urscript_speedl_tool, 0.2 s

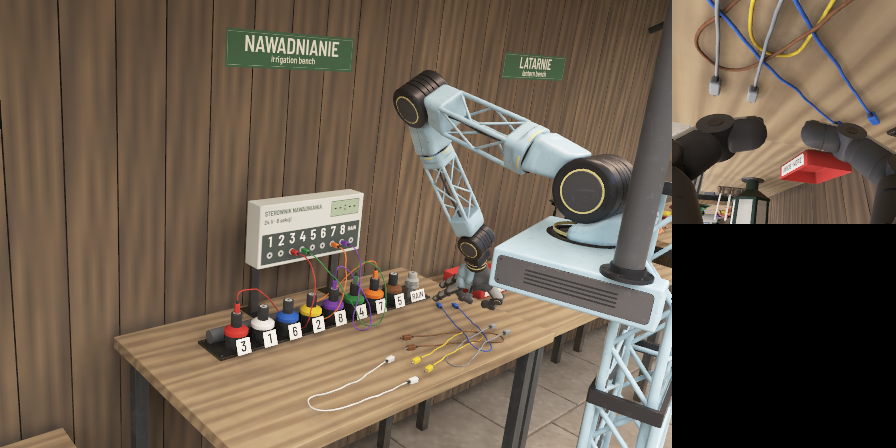R 511 766 1865, 23 87 43, -88 0 47, 26, tips 0 -25 158, 30 125 156, 0 24 160, -30 125 157. Camera 868, 2 28 96, 100 -8 0

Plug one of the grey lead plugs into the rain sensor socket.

speedl(in_tool([-0.068, -0.221, 0.155, 0.22, -0.06, 0.69]), a=5)
rq_move(212)
set_thumb([0.000, 0.000, 0.000])
set_index([0.000, 0.000, 0.000])
set_middle([0.000, 0.000, 0.000])
set_ring([0.000, 0.000, 0.000])
